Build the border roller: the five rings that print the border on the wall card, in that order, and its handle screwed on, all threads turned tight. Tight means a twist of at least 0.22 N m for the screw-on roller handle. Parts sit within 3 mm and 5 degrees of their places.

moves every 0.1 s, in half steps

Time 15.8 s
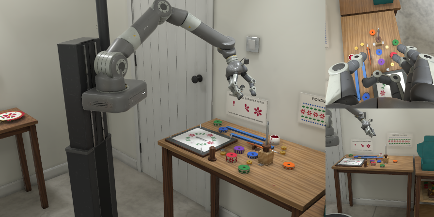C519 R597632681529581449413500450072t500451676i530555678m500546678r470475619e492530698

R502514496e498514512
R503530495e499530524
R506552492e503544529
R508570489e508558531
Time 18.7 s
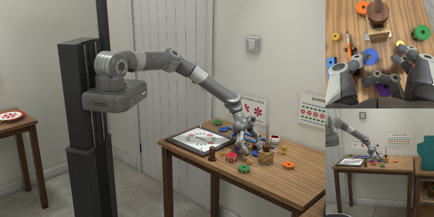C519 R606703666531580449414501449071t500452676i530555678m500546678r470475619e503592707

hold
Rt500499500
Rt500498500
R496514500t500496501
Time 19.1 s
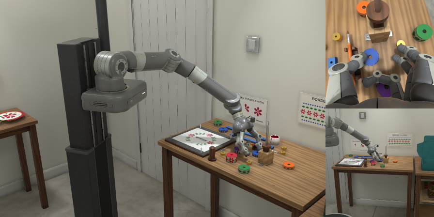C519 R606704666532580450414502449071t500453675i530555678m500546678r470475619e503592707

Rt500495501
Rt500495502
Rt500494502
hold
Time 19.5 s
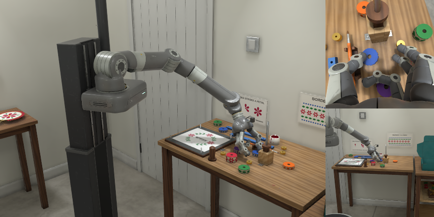C519 R606703667532580450414503449074t500449677i530555678m500546678r470475619e503592707

R498514499t500496501e513504489
Rt500502500e517492484
R497500496t500507499
R496486498t500511497e499494502
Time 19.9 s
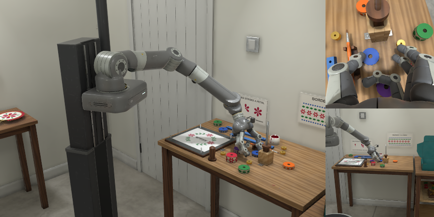C519 R606704667531581450414501449074t500449676i530555678m500546678r470475619e504590706

R500466500t500513497e490492511
R503446508496502500500t500507498
R508444515490508497500t500498500
R511460522481514493500t500494501
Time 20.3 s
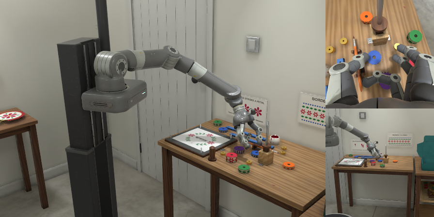C519 R607693669530577444412500453067t500456674i530555678m500546678r470475619e501589709

R514478530476516490500
R515486532474516489500t500496501
R513490527479514489500
R509496518486510493500
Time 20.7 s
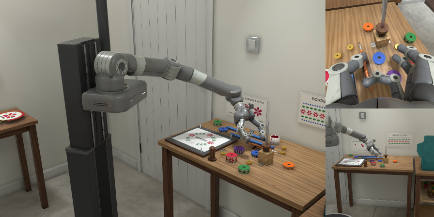C519 R610690675528565429407500463071t500452676i530555678m500546678r470475619e502603705

R503498511491506495500
hold
hold
hold
hold
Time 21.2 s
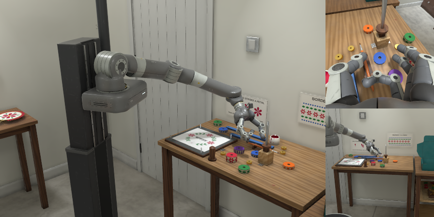C519 R610690676528562427406500465072t500451676i530555678m500546678r470475619e503606703

hold
hold
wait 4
R502500492504496502500
R503504486509492505500
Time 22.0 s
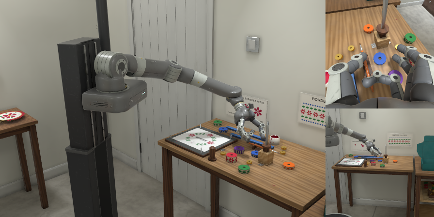C519 R610690674529564429407500463072t500451676i530555678m500546678r470475619e503605703

R501508476516488508500
R502510465521484511500e494446520
R504510457525482513500e510440507
R503514454527482514500
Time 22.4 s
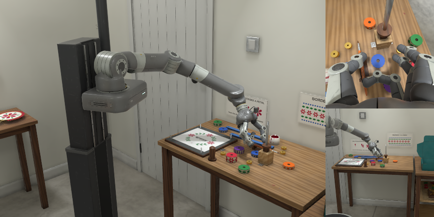C519 R611693667530577444413499451072t500451676i530555678m500546678r470475619e503595707

R503524459523484512500
R503534468518486509500
R504542479511492506500
R505542491
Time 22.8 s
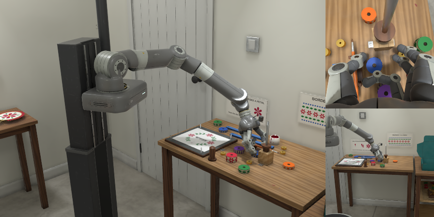C519 R612701661529585455417499444072t500451676i530555678m500546678r470475619e509587701

R501536498
R497524501
R494512503
R487504507
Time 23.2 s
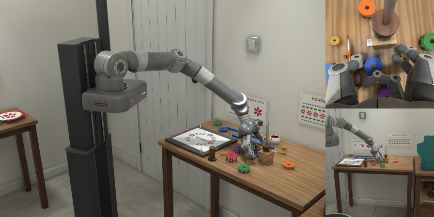C519 R611706662529585455417499444072t500451676i530555678m500546678r470475619e510592700

R484500510
R484498510
R483498507
R483500507
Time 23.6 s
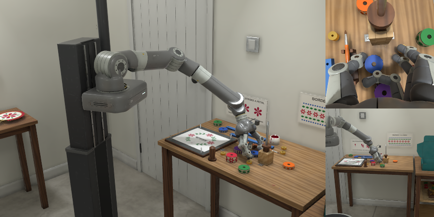C519 R607706664529585456417500444072t500451676i530555678m500546678r470475619e507590703

R483500507
R484500505
R490500502
R496500503
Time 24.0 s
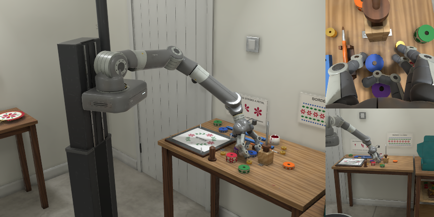C519 R605706664529585455417500444072t500451676i530555678m500546678r470475619e505589705

R500500509
R501500516
R501500521
R501500519
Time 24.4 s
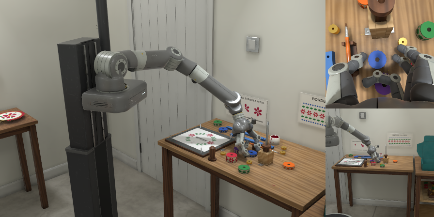C519 R605706668529585455417499444072t500451676i530555678m500546678r470475619e504590706

R502500510
hold
hold
R499498502500492500500
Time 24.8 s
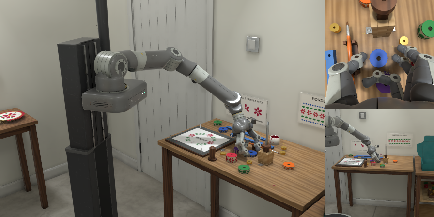C519 R605706669530585456417499444072t500451676i530555678m500546678r470475619e504590706

R498500504500484500500
R498500504501482498500
R499500502500482500500
R498498504502482501500
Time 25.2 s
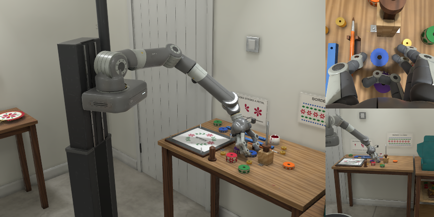C519 R605706670536585460426500433072t500451676i530555678m500546678r470475619e504586707

R499500502500484500500
R499500502500490500500
hold
hold
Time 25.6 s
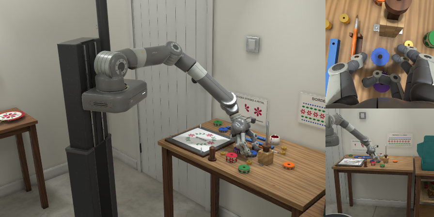C519 R605706670538585463430500428072t500451676i530555678m500546678r470475619e504583707

hold
Rt500510500m500490500
hold
Rm500490500
Rm500491500
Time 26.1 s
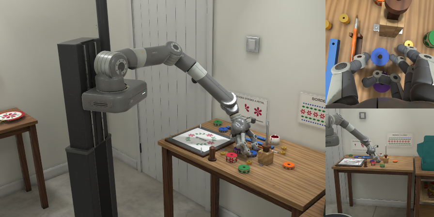C519 R605706670538585463430500428054t500460676i530555678m500537678r470475619e504583707

Rm500491500
hold
Rt500502500m500491500
Rt500503500m500490499
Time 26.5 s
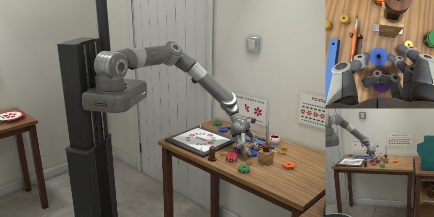C519 R605706670538585463430500428049t500460676i530555678m500532679r470475619e504583707

Rt500504500m500489498
Rt500506500m500488497
Rt500508499m500487496
Rt500510499
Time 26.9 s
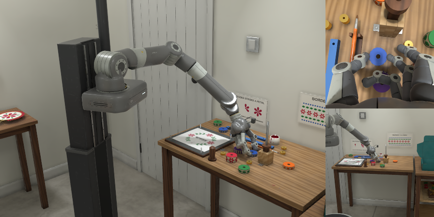C519 R605706670538585463430500428047t500459676i530555678m500529679r470475619e504583707

R500498500
R500486500
R500468500
R500442500
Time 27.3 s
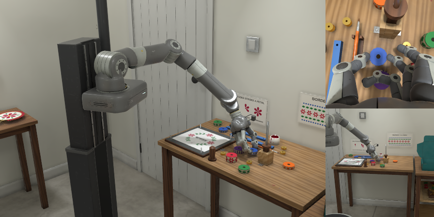C519 R605701670538585463430500428040t500463676i530555678m500525677r470475619e504580707

R499422497
R500408496t500496500m500507502
R500404491500498500500
R500428491500492500500
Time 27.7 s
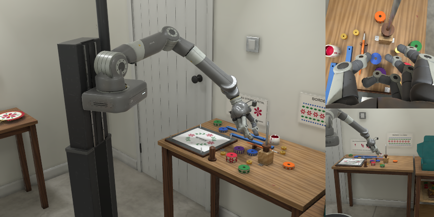C519 R605681669539585464432501427040t500463676i530555678m500526678r470475619e501564707

R500470496
hold
R503502499
hold
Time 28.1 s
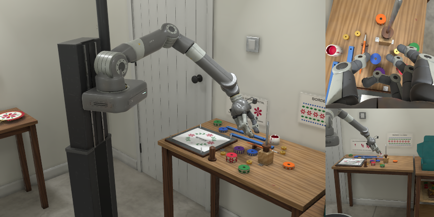C519 R605679669539585465433500426043t500462676i530555678m500528678r470475619e500560707

hold
hold
Rt500494500m500506500
Rt500490500m500510500
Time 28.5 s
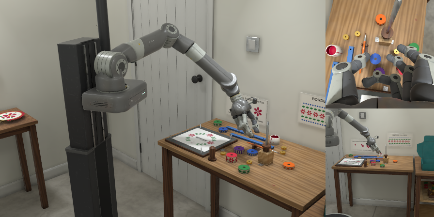C519 R605679669539585464433500426048t500459676i530555678m500531678r470475619e501560707

Rm500510500
Rm500510500
Rm500510500
hold
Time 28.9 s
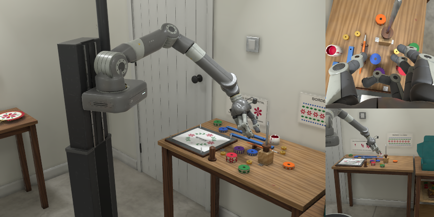C519 R605679669539585464433500426067t500452676i530555678m500543678r470475619e500560707

hold
Rt500499500
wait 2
R500504500500494500500
R499508502500488500500
